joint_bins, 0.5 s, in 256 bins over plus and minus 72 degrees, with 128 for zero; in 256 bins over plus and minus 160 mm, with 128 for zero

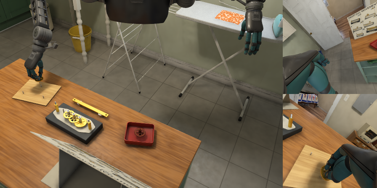R joints 86 120 -122 133 -154 44 -108, 303 -508 81, 0 1 -100, 87 -49 0, 3, tips 15 37 124, 23 54 125, 6 55 125, -10 42 58. L joints 55 121 -44 128 103 -55 17, 381 467 377, 0 0 -100, -100 0 0, 96, tips 15 12 123, 21 -106 124, 4 -106 125, -13 -107 122. Torso joints 496. Base. Camera 1291 45 906, -73 0 -68, -3 100 3

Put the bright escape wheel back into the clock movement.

126 133 143 135 144 135 117 0 128 128 128 128 128 128 128 128 128 128 128 128 128 128 128 128 128 128 128 255 128 128 128 128 128 128 128 128 128 128 128 128 127 128 128 128
